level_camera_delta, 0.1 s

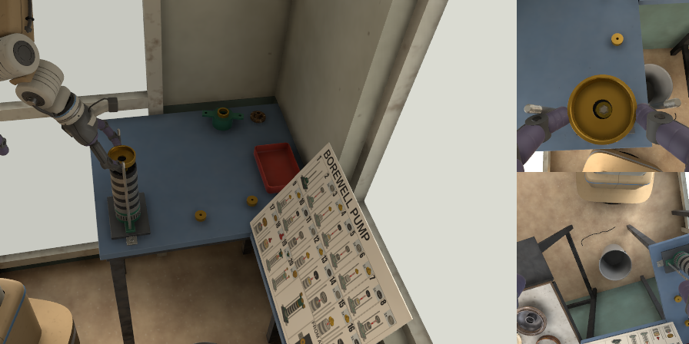R -329 637 502, 0 100 0, 9 0 100, 126, tips 0 -74 146, 0 74 147. L -201 860 780, 48 87 12, 25 0 -97, 51, tips 0 33 146, 0 -34 146. Base. Camera 1080, 8 75 66, 99 -11 0

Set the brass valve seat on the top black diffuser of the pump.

R500500500 L501504500501500497485t500484496i500524494 B500500500
